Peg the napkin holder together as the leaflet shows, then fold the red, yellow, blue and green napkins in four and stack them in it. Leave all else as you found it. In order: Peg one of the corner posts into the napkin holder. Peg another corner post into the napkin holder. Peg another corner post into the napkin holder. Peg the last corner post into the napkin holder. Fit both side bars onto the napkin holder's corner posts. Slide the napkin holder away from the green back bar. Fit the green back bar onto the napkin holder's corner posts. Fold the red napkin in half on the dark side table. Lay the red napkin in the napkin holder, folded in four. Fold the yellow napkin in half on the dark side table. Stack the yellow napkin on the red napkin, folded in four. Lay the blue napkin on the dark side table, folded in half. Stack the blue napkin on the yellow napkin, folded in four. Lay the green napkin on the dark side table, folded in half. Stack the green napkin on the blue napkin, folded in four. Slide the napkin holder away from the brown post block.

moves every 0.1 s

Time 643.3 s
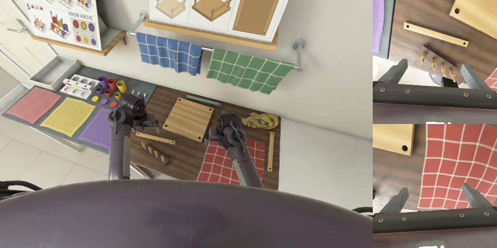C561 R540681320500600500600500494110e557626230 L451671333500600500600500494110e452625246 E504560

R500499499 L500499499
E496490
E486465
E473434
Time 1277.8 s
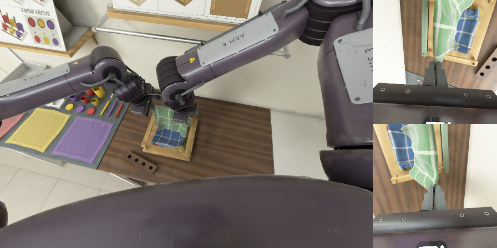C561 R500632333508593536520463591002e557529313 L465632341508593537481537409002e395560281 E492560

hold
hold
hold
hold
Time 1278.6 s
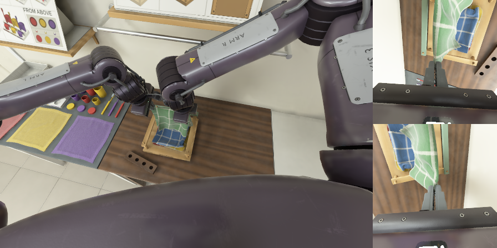C561 R500632333508593536521463591002e557529313 L465632341508593536481537409002e395560281 E492560

R501501502501498499500 L500501502
R500503507501497498500 L499502506501500500500
R498505511501495498500 L499504511502500500500
R498507514502493497500 L498506514503500500500
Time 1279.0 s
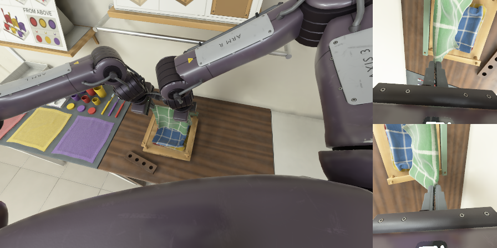C561 R500633336508592538515462591002e556529313 L464633344508592538480539410002e395561281 E492560

R498507516502492496500 L498506515503500499500
R498507516502492496500 L497506515
R499508515502493497500 L498507514502500500500
R500509514502494497500 L500508513503500500500
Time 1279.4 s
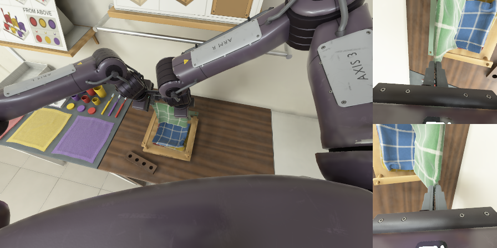C561 R499637343509591541503459591002e553531314 L463636351509591540481541411002e396563281 E492560

R501511512502494497500 L501509513503500499500
R502512511502494497500 L502511512503500499500
R502512512502494497500e492506501 L502511511503500500500
R502512511502495497500 L502510511503500500500
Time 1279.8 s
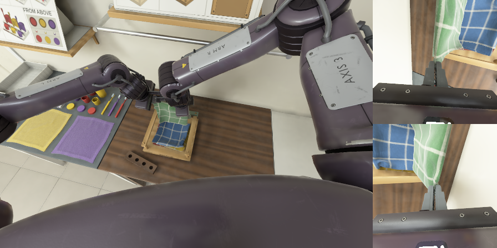C561 R499642349510589544492456590002e550534314 L463641357509589544481545413002e397566282 E492560

R502509508502496498500 L502508509
R502505505501497499500e501510502 L501505505
R502502502 L501501501
hold
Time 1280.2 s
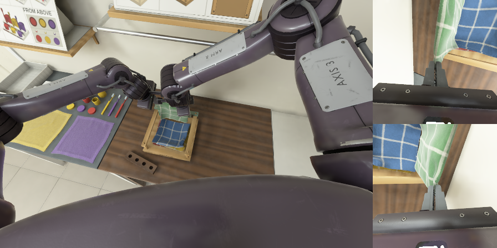C561 R499645352510588546487455589002e550537314 L464644360510589545481546414002e399567283 E492560

hold
L500499499
hold
hold
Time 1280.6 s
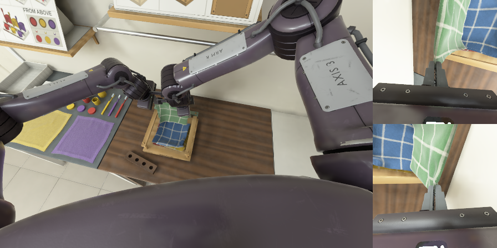C561 R499645352510588546488455589002e550537315 L464644360510589546481547414002e399567283 E492560

hold
hold
hold
hold
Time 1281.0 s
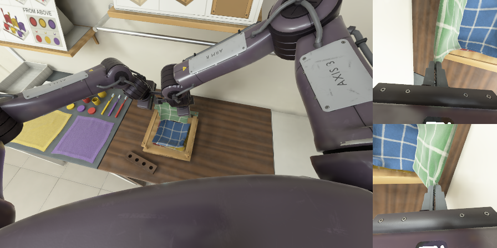C561 R499645352510588546488455589002e550537315 L464644360510589545481546414002e399567283 E492560

hold
hold
hold
hold
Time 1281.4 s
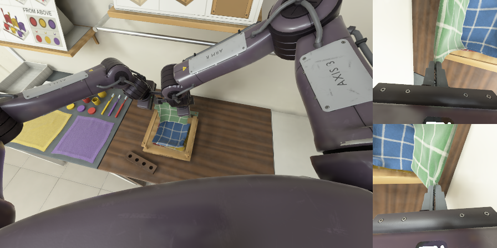C561 R499645352510588546488455589002e550537315 L464644360510589545481547414002e399567283 E492560

hold
hold
hold
hold
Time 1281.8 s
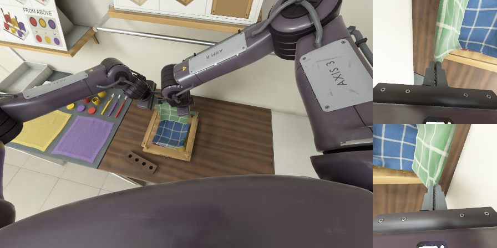C561 R499645352510588546488455589002e550537315 L464644360510589545481547414002e399567283 E492560

R501501502 L501502501
R502504505 L502505505
R503507508e502512502 L503508508
R504509510e505517503 L504510510
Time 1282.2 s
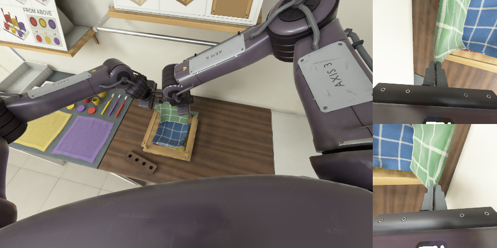C561 R500647354510588546488455589002e551539315 L464646362510589545481546414002e401568284 E492560

R504509511e503517503 L504510511501500500500
R503508511 L504509510
R504507509 L503509509501499500500
R503506508 L502508508
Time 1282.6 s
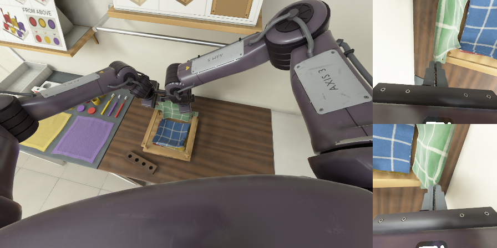C561 R501651359510588546488455589002e552544315 L465651367509588546481547414002e404570286 E492560

R502506506 L502507506500499501500
R502507504e499512502 L502507504
R501507500e501514502 L501508501
R500507497e501512500 L500507496
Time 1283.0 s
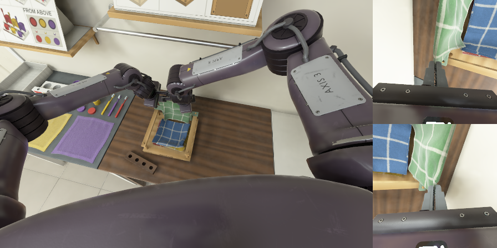C561 R501655362510588546488456589002e552548316 L466655369508588546482547413002e407571287 E492560

R499506492e499509501 L499505491
R498504487 L498503488
R498503486 L497504486
R498503487 L498503486
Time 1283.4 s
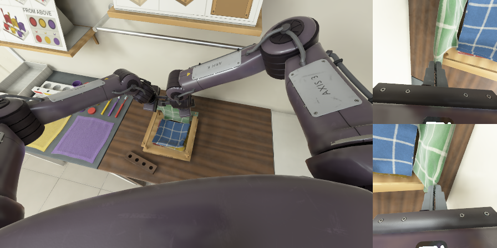C561 R501657358510588546488455589002e552550316 L465657365508588546482547414002e405573285 E492560

R498503486500499501500 L498503487
R498504486 L498503487
R498505487501500501500 L498505487
R498507487 L498506487
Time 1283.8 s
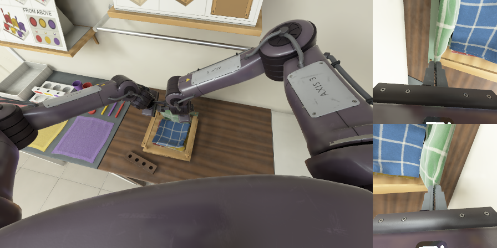C561 R500659353508588546487455588002e552552316 L464659361508588546482547414002e401574283 E492560

R499508488 L498508488501500501500e497502497
R499509488501499500500 L498509489e497500498
R499510488 L499509488501500500500
R499510488501500501500 L499509488502499500500
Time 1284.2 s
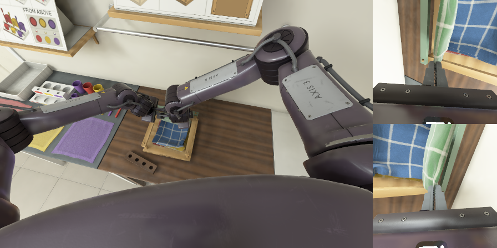C561 R499663348508588547487454588002e551555316 L463663356508588547481548414002e399574281 E492560

R498510488501500501500 L499510488
R498511488501500501500 L498510488501500501500
R498511488 L498511487501500501500
R499512487501500501500 L498512487501499501500
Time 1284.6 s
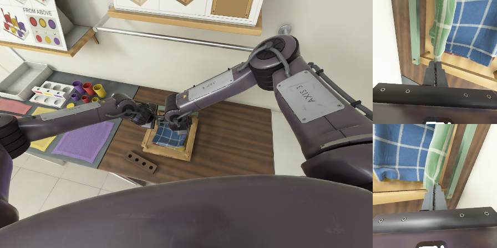C561 R497669343507587548488453587002e549559315 L462668350506587549481549415002e398576278 E492560

R499512487501501501500e493509498 L498512487501499501500
R498512487501501501500 L498511487
R498511487501501501500e497515497 L498512487501499501500
R498511487501501501500e503519497 L499512487
